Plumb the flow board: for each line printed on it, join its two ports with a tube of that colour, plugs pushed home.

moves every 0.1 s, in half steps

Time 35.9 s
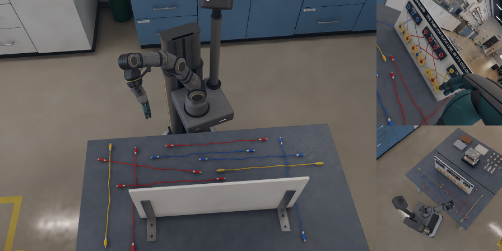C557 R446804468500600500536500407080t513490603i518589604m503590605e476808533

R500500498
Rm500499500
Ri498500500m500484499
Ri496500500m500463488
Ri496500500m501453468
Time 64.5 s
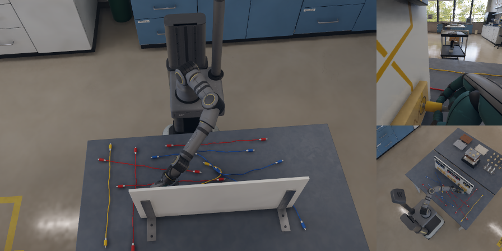C557 R453876388494572431400501510001t510528590i515547592m505537553e520823485

hold
hold
hold
hold
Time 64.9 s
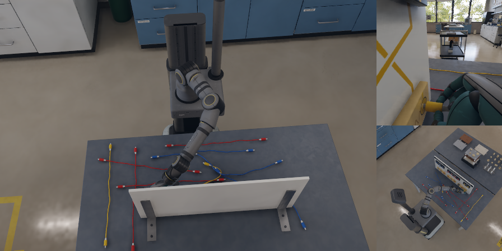C557 R453876387493571430401501510001t509529590i515547592m505538553e521824485

R507498486498502500500
R509498484498506500500
R509498482498508500500
R511498480498510502500
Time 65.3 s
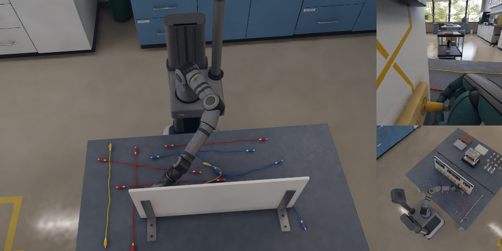C557 R454876387491571430401501514001t509529589i515547592m505538553e521825484

R511498478
R511498476
R511498476
hold
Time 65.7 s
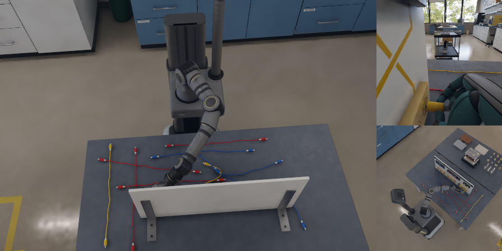C557 R454876387488571430402500517000t508530589i515548592m505538552e521828484

hold
hold
hold
hold
R500498496500482500500
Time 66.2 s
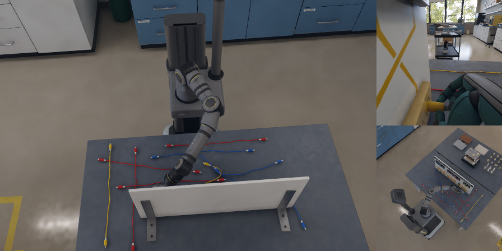C557 R454876386488571430401500517000t508530589i515548592m505538553e520828484

R494500506500470500500t511527480i508472474
R494500508500470500500t509520486i505477482m500500502
R496500508t506504497i501495495m500499506
Rt505492501i499509499m500499509
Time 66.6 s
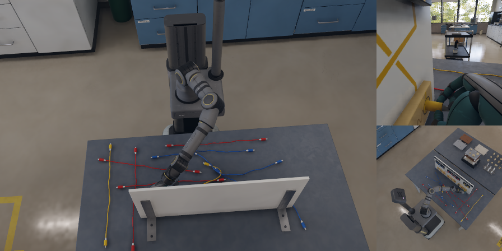C557 R454876386498571429400500504001t511529590i515548592m505537554e520821484

Rt504490502i499512500
Rt503490502i498512500m500501507
Rt501495500i499506500m500501505
Rt500499499i500501500
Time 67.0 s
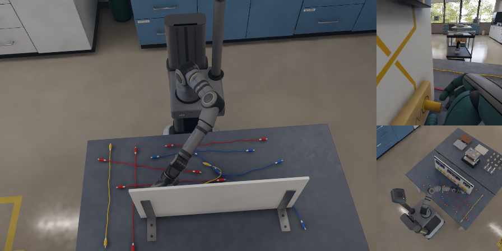C557 R454876387498571429400500502017t515519591i514560591m505536561e520820485

R496500500t499501499i500498500m500501504
R496490510
R495474524t500501500
R494452544
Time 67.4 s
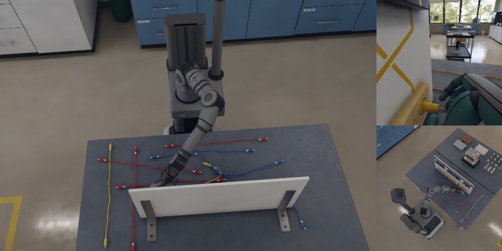C557 R453875388498571429400500503015t514520590i514559591m505537564e520818486

R494436558m500500499
R496446548m500500498
hold
hold
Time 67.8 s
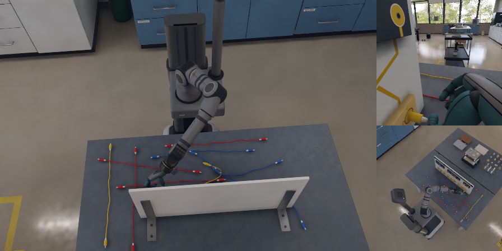C557 R453866396499571429400500502015t514520590i514559591m505537563e522808491

hold
hold
hold
R499492522498506500500
R500486546498516500500
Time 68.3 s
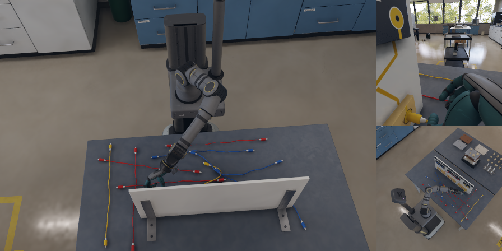C557 R453866397498571429400500503015t514520590i514559591m505537563e522808491

R505480574500532500500
R512480592500546500500
R518480605500558500500
R525482613498566502500
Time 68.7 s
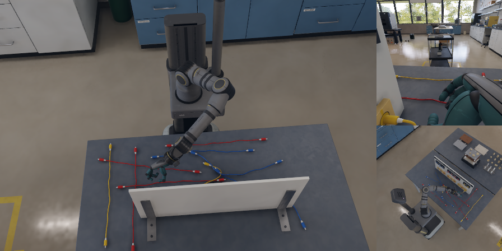C557 R454863410484571431403501523015t514520590i514559591m505537563e534812498

R529488619498570502500t500501500i500499500
R533494621498572502500
R537502621498572502500
R539510616498572502500
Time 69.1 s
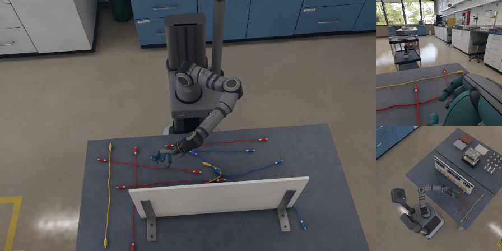C557 R458862429459570441418501557014t514521590i514558591m505537563e545823507

R541518614500572502500
R539526608500572502500
R538532602500570502500
R538540594500570502500
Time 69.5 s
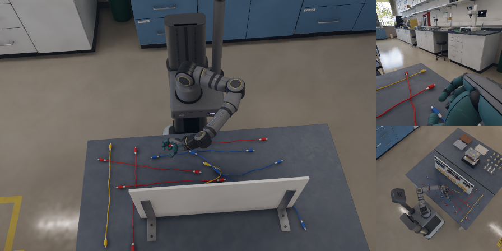C557 R464865447440569460445501584014t514521590i514558591m505537563e548830512

R536546585502570502500
R531552573502570502500
R527556559502564502500e483530469
R520558545502554500500e483534473
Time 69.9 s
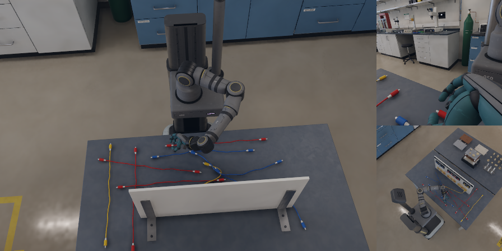C557 R469873460428568484479501598014t514521590i514558591m505537563e548835510

R515564533502538500500e487530481
R509566526e494526492
R505552516e498522500
Re500512502
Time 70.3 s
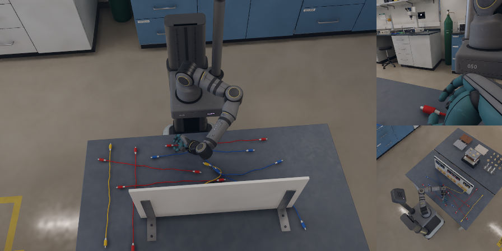C557 R471883465426568497495500600014t514521590i514558591m505537563e546839508

R500510502
R498504500
hold
hold
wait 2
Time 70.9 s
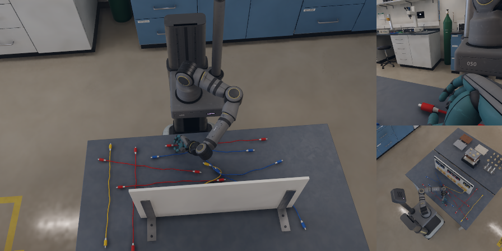C557 R471884465427568497495500600014t514521590i514558591m505537563e546840508

R486508509
R475518517498498498500
R465526523498496498500
R463530526
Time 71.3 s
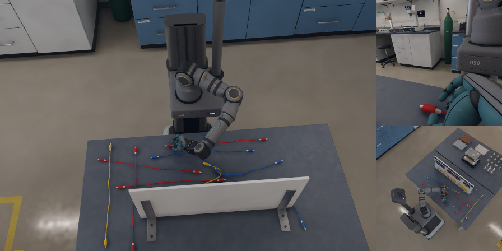C557 R468886467427568496495500600014t514521590i514558591m505537563e546841508

R471534519
R482538511
R492534504
R498526502
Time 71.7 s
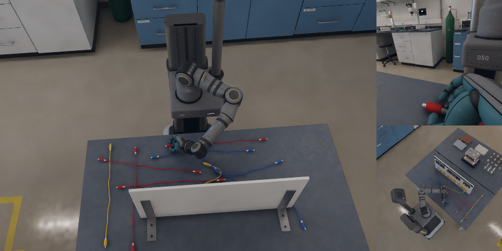C557 R465892470427568495494501600014t514521590i514558591m505537563e546843508

R498516500
hold
hold
Rt500504500i500496501
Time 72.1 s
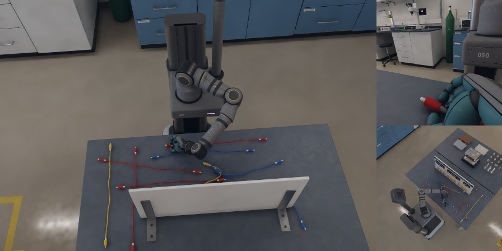C557 R465893470427568495494501600013t515521590i515557591m506537562e546843508

R498506498
Rt500504500i500496501
Ri500495500
Rt499502500
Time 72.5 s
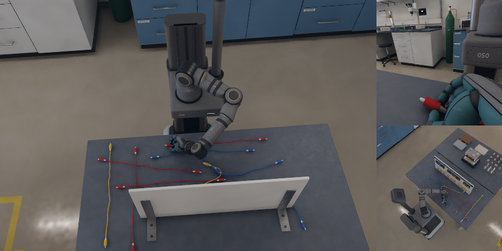C557 R465893470427568495494500600008t515525590i515554591m506537562e546843508

Rt499502500i500495500
Rt499498500i500496501
Ri500496501
Rt499502499i500498499
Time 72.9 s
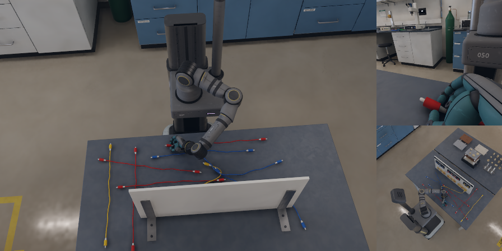C557 R465893470427568495494500600006t515524590i515549591m506537562e546843508

Rt500509496i501493496m500500498
Rt501515493i502489493m500500497
Rt501516493i502488493
R498496498i502488493m500500497
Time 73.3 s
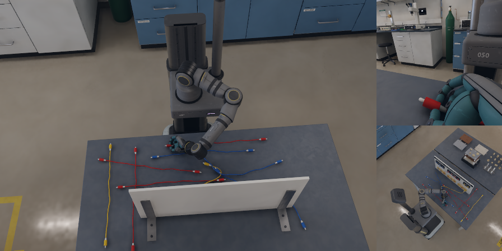C557 R465893470427568495494500600003t515527589i519547590m505538561e546843508

R498482498
R498460498
R498436500t501514494i502489494m500500497
R498434500t501509497i501492497
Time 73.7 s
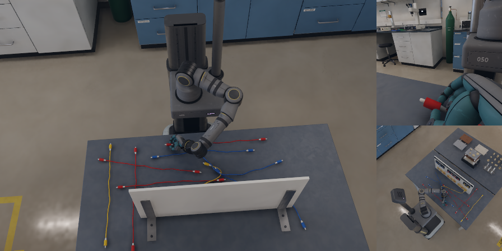C557 R465889470427568495494501600002t514527590i516548591m505538558e546841508

R498452500t501507498i501494498m500500498
Rm500500498
Rm500500498
Rt501507497i501493496m500500498
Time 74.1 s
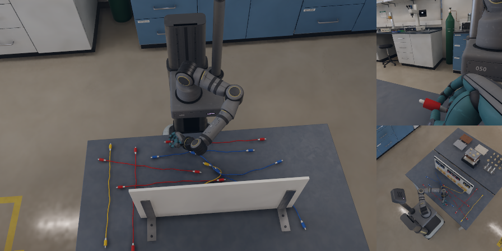C557 R465883470427568495494501600003t514527591i515548592m505538555e547838509

hold
hold
R500470498e502498504
R502438498500498500500e504482506
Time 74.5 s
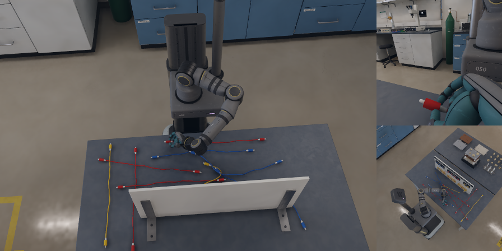C557 R465882470427568495494501600003t514527590i515548592m505538554e547838509

R506400498500492498500
R508378498502486498500
R510360498502478496500
R512352497502472496500t502509496i502492496m500500499
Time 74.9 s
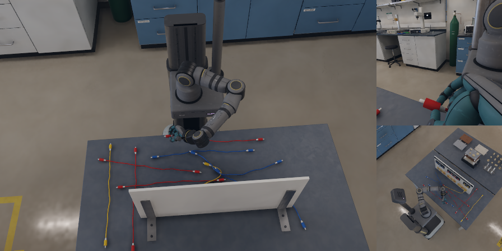C557 R467865469429569490487501599003t514527590i515548592m505538554e549831512

R514350499502466496500t502511495i502491495
R516348499502462496500t502512494i502489493
R518348497502458496500t502513493i502488492
R520348495502456496500t502514492i501486491
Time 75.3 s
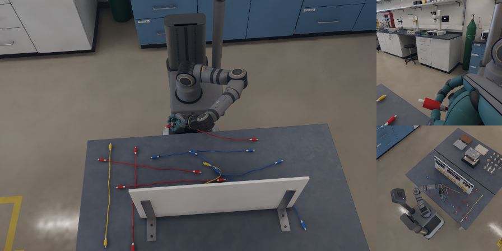C557 R470841468434571477468501595002t514528590i518548591m505538553e551820521

R522350493504452494500t503515492
R526350493504448494500
R532352489506442494500
R538354488506438494500
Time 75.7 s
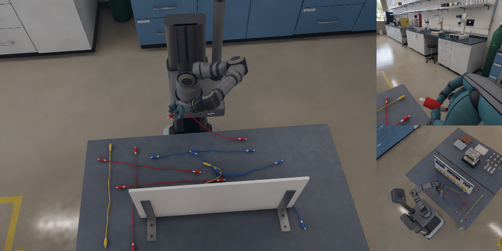C557 R474817467445574462444501583002t514528590i516548591m505538553e550809531

R545362484508432494500
R551372482508428494500
R557386480508426496500
R561400475508426496500
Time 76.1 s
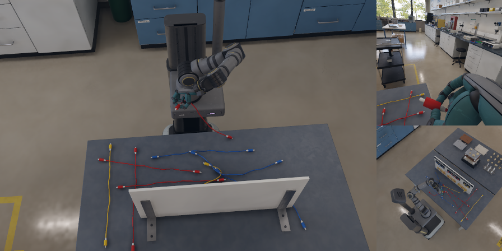C557 R483797464466578448417501556002t514528590i516548591m505538553e545798541

R567412473510426496500
R573422471510426498500
R573434469510432498500
R571444469508440498500
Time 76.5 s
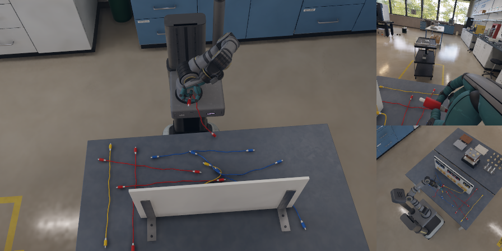C557 R495784459489581443402500519002t514528590i516548591m505538553e538790548

R555464472506458498500t502511495i501490494
R537486470t501506498i500494497
R511520466
R488552456e504500492
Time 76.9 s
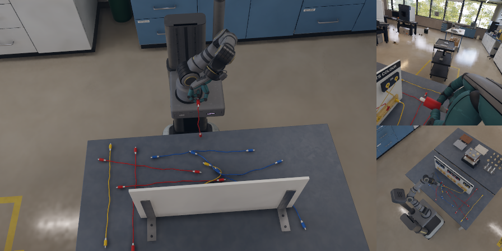C557 R503780455500583444400501501003t515527590i515548592m505538553e535786548

R468584445t501507497e508504492
R453606438e507504486
R445618432t501509496i502492496
R443622430t501510495i502490494
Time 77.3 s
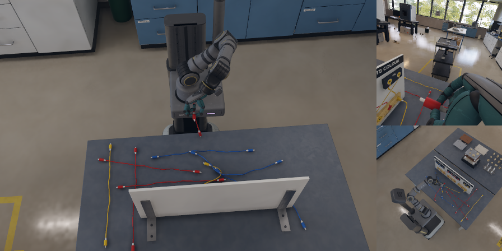C557 R498795446500583444400501500003t515527590i515548592m505538553e536787546

R441624430t501512494i502489493
R441624430t502513494i502487493
R439624431t502514493i502486492
R441624428t503515492i501486491
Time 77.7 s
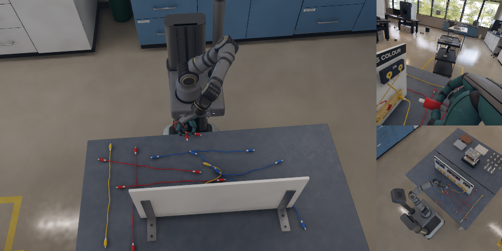C557 R489814435500583444400501501002t514528590i517548592m505538553e537788538

R441624428
R443624426
R445624426
R447624424
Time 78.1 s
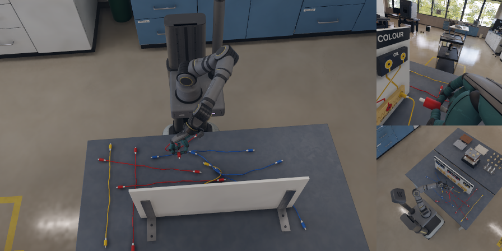C557 R480834423500583444400501501002t514528590i516548591m505538553e536790524

R449624422
R453622420
R456622418
R460622416
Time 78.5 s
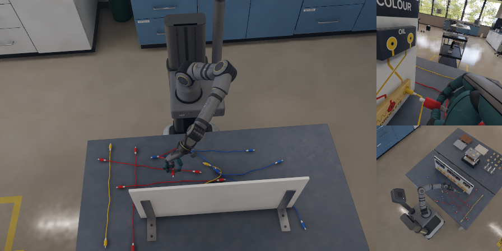C557 R473853411500583444400500501002t514528590i516548591m505538553e533798508

R466618415
R472612417
R483594427
R489574440
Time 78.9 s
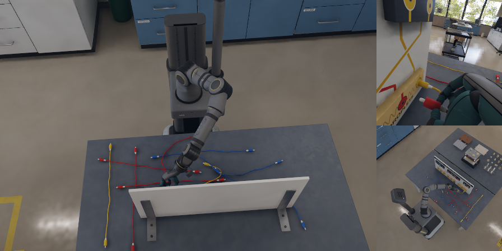C557 R469871398500583444400500501002t514528590i516548591m505538553e528810493

R494546460
hold
Rt502511495i502490494
Rt502506498i501494497
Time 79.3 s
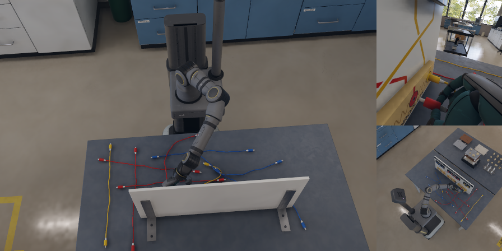C557 R468876393500583444400501501002t514528590i517548592m505538553e525816489

hold
Rt502507497i498493496
hold
hold
